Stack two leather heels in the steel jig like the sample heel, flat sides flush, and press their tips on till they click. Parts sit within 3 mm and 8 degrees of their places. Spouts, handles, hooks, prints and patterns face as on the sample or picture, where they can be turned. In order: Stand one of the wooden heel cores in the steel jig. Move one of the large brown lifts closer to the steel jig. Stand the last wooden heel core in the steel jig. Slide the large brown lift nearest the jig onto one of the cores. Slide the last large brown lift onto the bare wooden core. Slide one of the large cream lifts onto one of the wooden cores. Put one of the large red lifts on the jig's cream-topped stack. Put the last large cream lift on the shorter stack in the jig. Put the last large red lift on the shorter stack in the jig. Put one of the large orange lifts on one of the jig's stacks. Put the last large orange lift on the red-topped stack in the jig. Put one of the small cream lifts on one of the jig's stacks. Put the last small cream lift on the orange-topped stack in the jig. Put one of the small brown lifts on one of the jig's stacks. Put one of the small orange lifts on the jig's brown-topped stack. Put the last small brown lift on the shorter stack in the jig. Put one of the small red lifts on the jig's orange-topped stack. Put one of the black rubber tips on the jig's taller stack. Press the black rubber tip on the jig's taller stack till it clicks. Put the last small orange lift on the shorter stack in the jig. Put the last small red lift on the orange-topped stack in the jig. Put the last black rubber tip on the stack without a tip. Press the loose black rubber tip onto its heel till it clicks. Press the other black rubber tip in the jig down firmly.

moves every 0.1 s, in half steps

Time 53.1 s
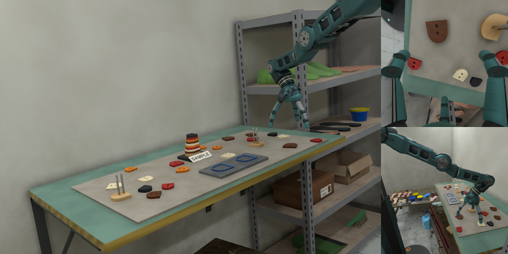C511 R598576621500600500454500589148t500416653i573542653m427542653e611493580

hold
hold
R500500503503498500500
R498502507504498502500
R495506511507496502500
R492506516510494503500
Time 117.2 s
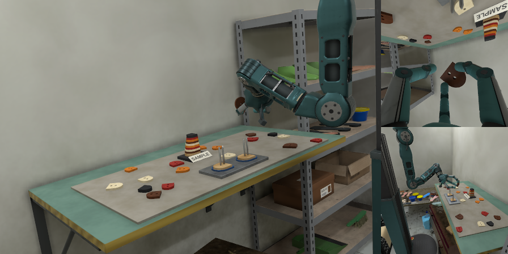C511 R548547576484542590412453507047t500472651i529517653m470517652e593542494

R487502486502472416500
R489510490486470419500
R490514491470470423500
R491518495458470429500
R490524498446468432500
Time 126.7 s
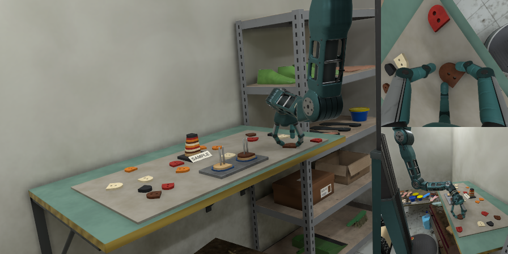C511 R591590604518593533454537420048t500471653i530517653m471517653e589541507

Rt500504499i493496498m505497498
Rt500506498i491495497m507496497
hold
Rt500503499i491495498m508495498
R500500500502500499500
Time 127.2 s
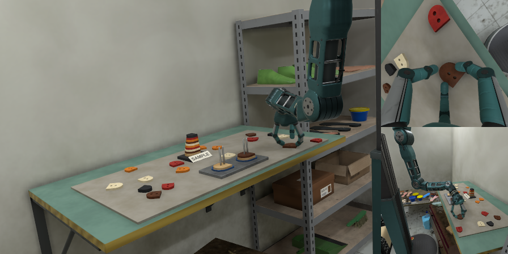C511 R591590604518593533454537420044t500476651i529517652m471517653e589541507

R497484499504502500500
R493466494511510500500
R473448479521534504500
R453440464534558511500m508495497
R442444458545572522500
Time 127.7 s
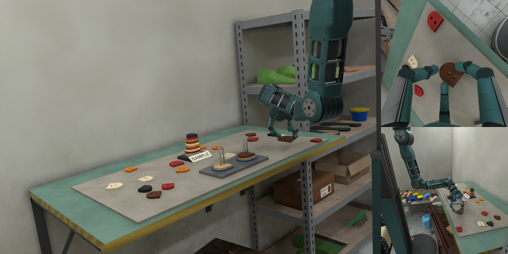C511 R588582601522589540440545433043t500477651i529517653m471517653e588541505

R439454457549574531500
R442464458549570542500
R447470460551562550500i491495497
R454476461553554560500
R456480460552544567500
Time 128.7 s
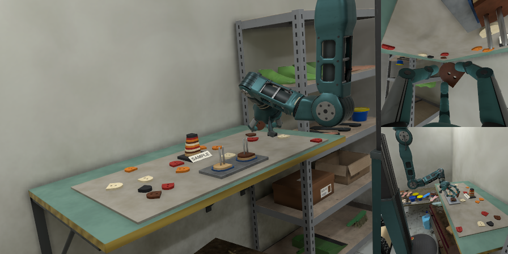C511 R561565581499557582415456530043t500477651i529517653m471517653e593542494

R450480461476508589500
R448482462470504590500
R448484462467500589500
R448486462459500586500
R448486462449498582500
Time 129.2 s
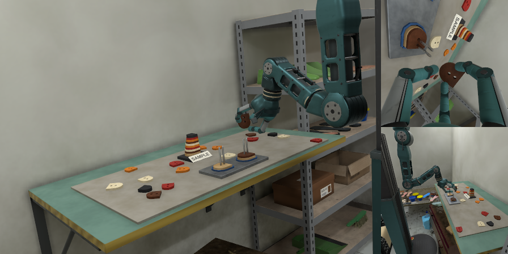C511 R544560569453557568480418554043t500477651i529517653m471517653e596541487

R447488465443498578500
R448492466437500574500
R448494466429504562500
R449496468423508548500
R452500471416512528500
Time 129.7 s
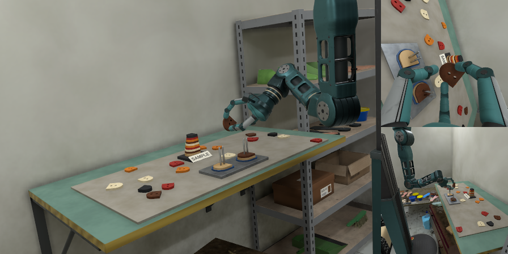C511 R529558558422550538522466591043t500477651i529517653m471517653e593542491

R455500472410516509500
R459502477411522487500
R465506481414524468500
R468510482419528455500
R469514483426530447500
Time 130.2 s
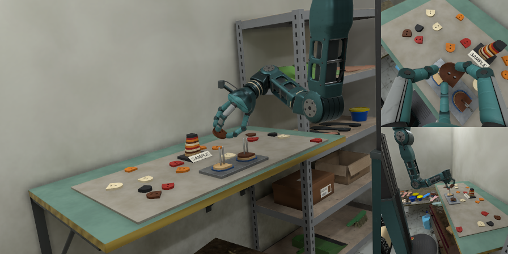C511 R520559552433574507541529587043t500477651i529517653m471517653e588541506

R475520487439528446500
R480522489450524452500
R489520494466516463500
R495516498480508476500
R499508498492502488500
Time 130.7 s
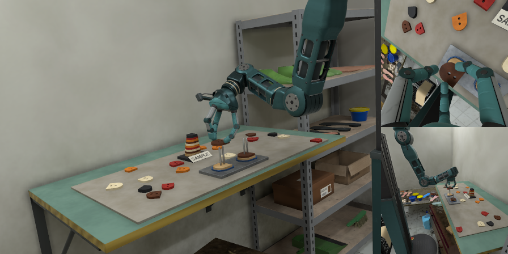C511 R515565548469592477572538558043t500477651i529517653m471517653e579537517

hold
R500500500500500500500
hold
hold
hold
hold
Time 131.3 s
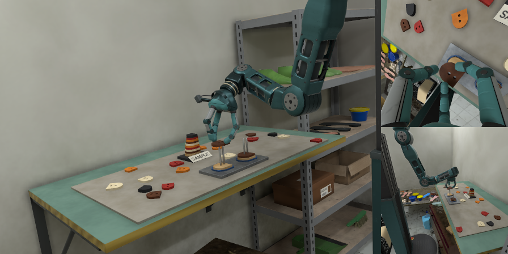C511 R515566548471593476573538557043t500477651i529517653m471517653e578537518

hold
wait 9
R500502500
R499506503
R499508503
R500510500
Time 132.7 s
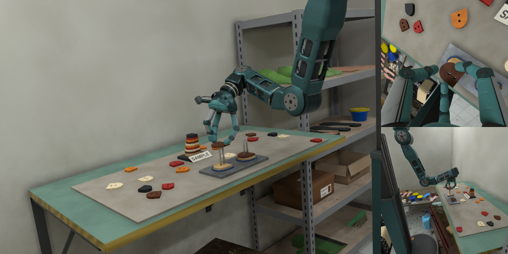C511 R515567548471593476573538557043t500477651i529517653m471517653e578537518

R500512500
R500518500
R500528500
R502538499
R500544500
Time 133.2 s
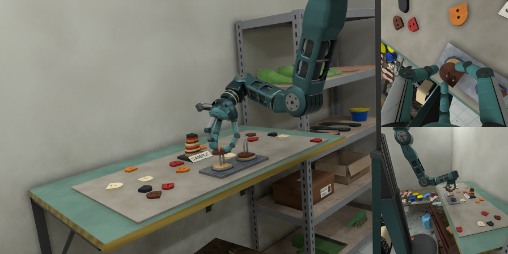C511 R515573548471593476573538557043t500477651i529517653m471517653e579537517

R500544500
R500542500
R500540500
R500526500
R500512500
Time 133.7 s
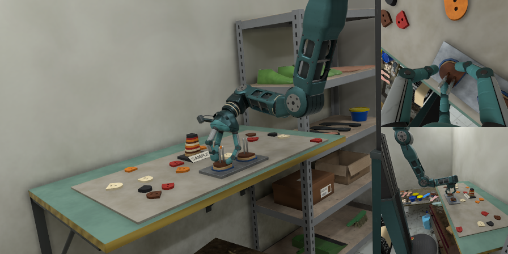C511 R515584548471593476573538557043t500477651i529517653m471517653e579538516

hold
hold
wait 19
Rt500498500i493496497m507496497
R500498500t500492501i498499499m502499499
Rt500486502i504502500m497502500
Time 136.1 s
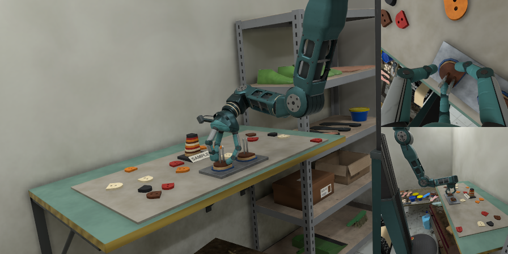C511 R515584548471593476573538557047t500472651i529517652m471517652e579538516

R500492500t500486502i506503500m495503500
R500478500t500490501m494503500
R499462503503500501500m496502500
R504442518512494501500
R509434535522486501500
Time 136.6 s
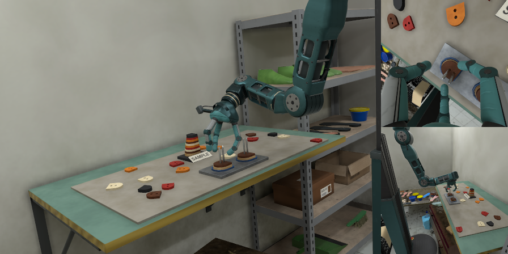C511 R516574551471594481571535562063t500460653i534520653m465520653e579538516

R513456560541478504500
R517488578557472505500
R520506590565468504500
R522516593564468502500
R523524597556466499500
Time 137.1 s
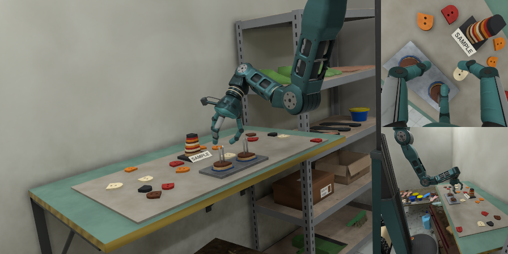C511 R520572571468593518552501585063t500460653i535520653m465520653e579536520

R522532598549464496500
R519538586532468494500
R515540568520476496500
R508534542512486497500
R504524518505492498500
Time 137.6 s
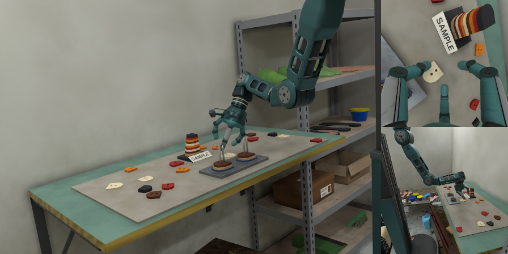C511 R525582592464586535529475593063t500460653i535520653m465520653e578533528

R502512504
hold
hold
hold
hold
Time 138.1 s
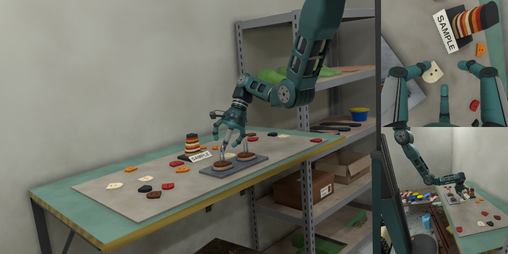C511 R525583592464587534528475593063t500460653i535520653m465520653e577533529

R500516500500498500500t500501500i499499500m501499500
R500528500500496500500t500505499i494497499m506497499
R500528500t500503500i498499500m502499500
R500520500t500503499i497499499m503499499
R499514498t500505499i494496499m506496499
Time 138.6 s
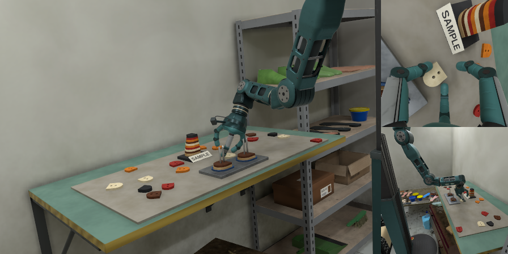C511 R525589592463587534526475593056t500464652i531518652m469518652e577533529

Rt500501500i500500501m501500500
R500502500t500499501i501501501
hold
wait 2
R500502500t500506500i494497500m504498501
R500504500t500512500i490494500m509495501
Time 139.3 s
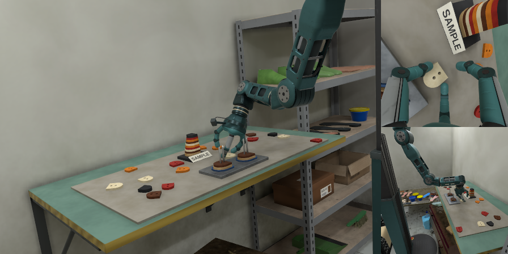C511 R525589592463587534526475593054t500465653i530518653m470517652e577533529

Rt500504499i496498499m503498499
Rt500508498i492495497m510494497
Rt500508497i493496497m510494496
Rt500508498i493496498
hold
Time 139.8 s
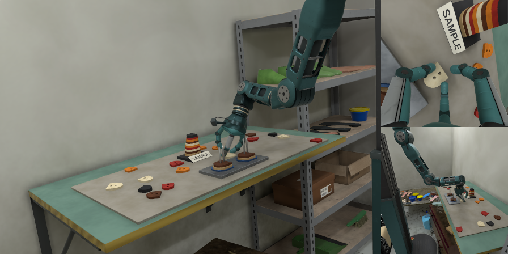C511 R525589592463587534526475593039t500470652i519511650m472516653e577533529

hold
hold
R500500500
R499484498
R498462495500506500500
R495438478500528500500
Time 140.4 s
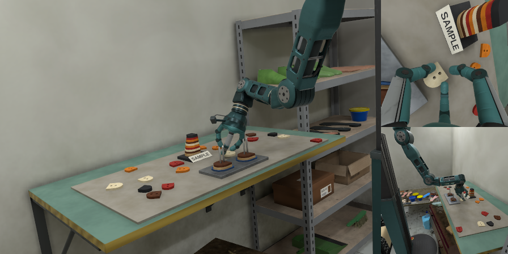C511 R525586592464587534528475593038t500470653i517510650m472516653e577533528

R494422457500550500500
R491422441500566500500
R488428433500576500500
R487436431501580502500
R487442431501582502500
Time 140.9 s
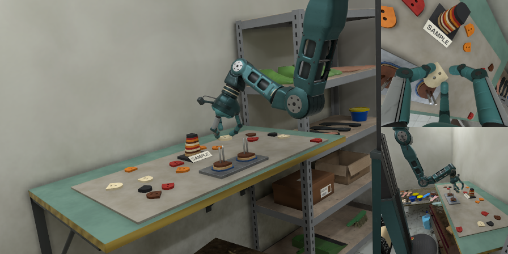C511 R523566578489586549575474561038t500470653i517510650m472516653e579539512

R488450433498582501500
R488452433498584501500
R488454433500584500500
R489460435500582500500
R490468443501574502500
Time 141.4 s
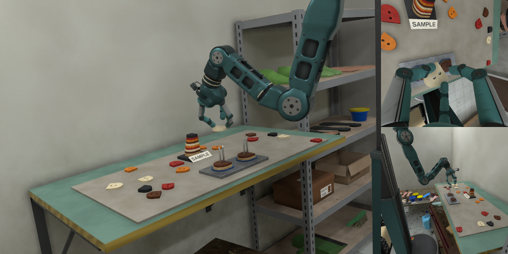C511 R521554560526587543597475493038t500470653i517510650m472516653e570538507

R492476453500560500500
R497486469500542500500
R499496483500524500500
R501500493500512500500
R501500497
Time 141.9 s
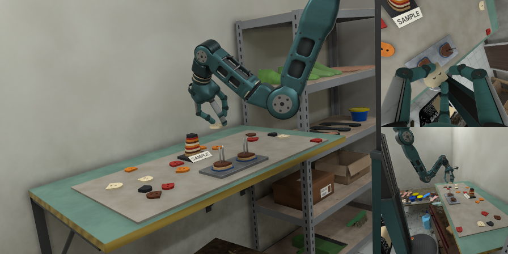C511 R520550552538587532589476461038t500470653i517510650m472516653e563535506

hold
hold
R498502501
R500510500e500510500
R500526500e500526500
R500542500e502540499
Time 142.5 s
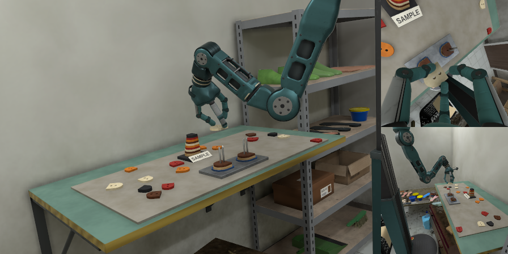C511 R520552552538587532589476460038t500470653i517510650m472516653e563538506

R501550502e504544498
R500550500e504544498
R500544500e500542500
R500532500e495540502
R500514500e493526503
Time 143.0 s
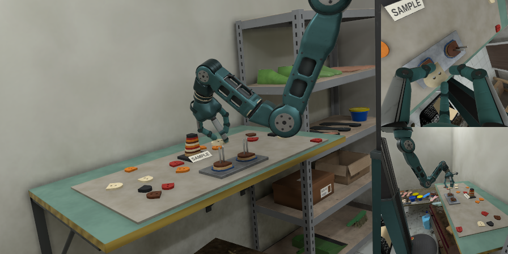C511 R520565552538587532588475460038t500470653i517510650m472516653e563549506

hold
hold
hold
hold
R503504501497500503500
